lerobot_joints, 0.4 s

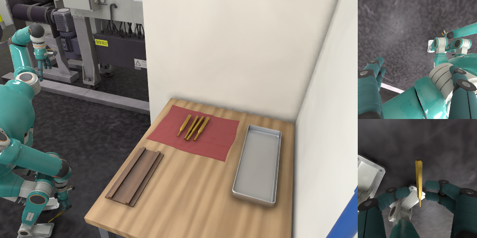R joints 84 1 -133 62 -117 44 -18, 184 -21 132, -14 -14 -98, 66 -75 1, 26, tips 0 -22 129, 12 21 131, -12 21 130. L joints 120 141 -26 137 -24 115 -41, 197 328 885, -11 -1 -99, 0 -100 1, 126, tips 0 75 145, 12 -74 147, -12 -74 147. Torso joints 169. Base. Camera 746 -1112 1583, 12 79 -60, 99 -14 1
{"right_j1.pos": 83.9, "right_j2.pos": 1.0, "right_j3.pos": -132.6, "right_j4.pos": 61.9, "right_j5.pos": -117.4, "right_j6.pos": 44.3, "right_j7.pos": -18.5, "right_grip.pos": 21, "right_thumb_x.pos": 0.0, "right_thumb_y.pos": -22.0, "right_thumb_z.pos": 129.2, "right_index_x.pos": 11.5, "right_index_y.pos": 21.1, "right_index_z.pos": 131.1, "right_middle_x.pos": -11.5, "right_middle_y.pos": 21.2, "right_middle_z.pos": 130.2, "left_j1.pos": 120.4, "left_j2.pos": 140.6, "left_j3.pos": -26.1, "left_j4.pos": 137.0, "left_j5.pos": -23.7, "left_j6.pos": 114.9, "left_j7.pos": -41.3, "left_grip.pos": 100, "left_thumb_x.pos": 0.0, "left_thumb_y.pos": 75.1, "left_thumb_z.pos": 145.5, "left_index_x.pos": 11.5, "left_index_y.pos": -74.0, "left_index_z.pos": 146.6, "left_middle_x.pos": -11.5, "left_middle_y.pos": -74.0, "left_middle_z.pos": 146.6, "t1.pos": 169.4, "forward.pos": 0.0, "left.pos": 0.0, "turn_left.pos": 0.0}

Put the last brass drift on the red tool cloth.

{"right_j1.pos": 84.0, "right_j2.pos": -1.9, "right_j3.pos": -138.9, "right_j4.pos": 59.0, "right_j5.pos": -113.4, "right_j6.pos": 39.7, "right_j7.pos": -16.6, "right_grip.pos": 21, "right_thumb_x.pos": 0.0, "right_thumb_y.pos": -21.8, "right_thumb_z.pos": 129.2, "right_index_x.pos": 11.5, "right_index_y.pos": 21.1, "right_index_z.pos": 131.2, "right_middle_x.pos": -11.5, "right_middle_y.pos": 21.6, "right_middle_z.pos": 130.3, "left_j1.pos": 120.5, "left_j2.pos": 140.6, "left_j3.pos": -26.2, "left_j4.pos": 137.0, "left_j5.pos": -23.7, "left_j6.pos": 114.9, "left_j7.pos": -41.4, "left_grip.pos": 100, "left_thumb_x.pos": 0.0, "left_thumb_y.pos": 75.1, "left_thumb_z.pos": 145.4, "left_index_x.pos": 11.5, "left_index_y.pos": -74.0, "left_index_z.pos": 146.6, "left_middle_x.pos": -11.5, "left_middle_y.pos": -74.0, "left_middle_z.pos": 146.6, "t1.pos": 169.5, "forward.pos": 0.0, "left.pos": 0.0, "turn_left.pos": 0.0}
